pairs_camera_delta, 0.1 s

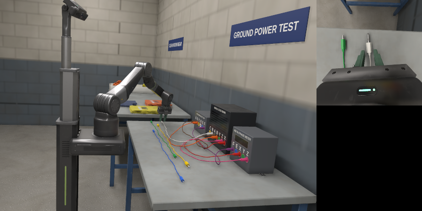R 36 121 2221, -17 86 48, 95 1 32, 26. Base. Camera 1370, 7 -98 -17

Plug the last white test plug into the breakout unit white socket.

position x=-2 y=+14 z=+8 rotation rx=+0.1 ry=-0.1 rz=-0.1 | base forward=+0 left=+0 turn_left=+0.0
